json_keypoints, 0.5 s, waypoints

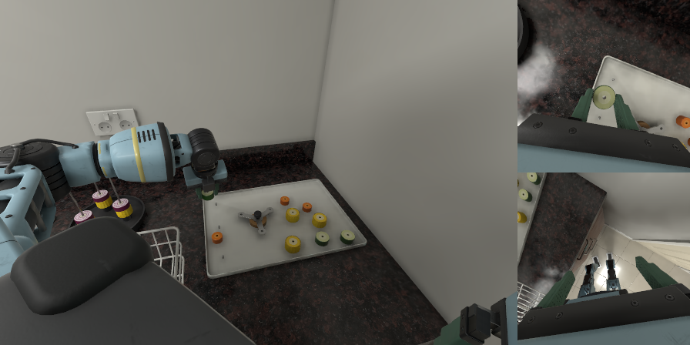R 263 -112 271, 16 0 -99, 0 -100 0, 110. L 444 500 101, 21 29 -93, 83 -56 1, 38. Base. Head 35 34. Camera 76 51 554, 68 47 -56, 57 -82 0
{"right": {"points": [243.2, -111.4, 389.3, 262.9, -46.5, 270.9, 262.8, -176.5, 271.0]}, "left": {"points": [419.1, 465.6, 213.0, 467.9, 484.3, 101.2, 419.9, 516.5, 100.5]}, "base": [0.0, 0.0, 0.000], "head": [0.609, 0.595]}

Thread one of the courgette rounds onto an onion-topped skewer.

{"right": {"points": [243.3, -111.3, 389.3, 263.0, -46.4, 270.8, 262.9, -176.4, 271.0]}, "left": {"points": [353.7, 551.9, 271.2, 397.9, 574.2, 159.3, 358.1, 600.9, 159.1]}, "base": [0.1, -0.1, 0.000], "head": [0.608, 0.595]}
